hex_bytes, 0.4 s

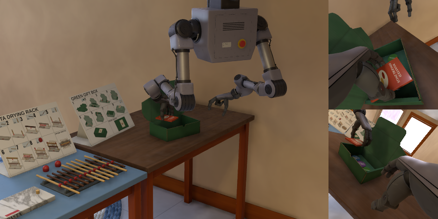R 312 776 2602, -34 94 -1, -88 -31 37, 74, tips 15 2 125, 25 91 125, 5 92 125, -11 40 66, -27 38 59. L 13 779 2506, 8 100 1, -54 5 -84, 70, tips 15 -5 125, 24 -89 125, 5 -90 125, -15 -90 122, -36 -84 110. Base. Camera 1707, 0 28 96, 100 0 0

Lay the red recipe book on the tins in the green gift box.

80080080080080080039D80080080080080080080080080080080080080080080080764A8FC7F481892F6D6800800800800800800800800800800800800800800800800800800
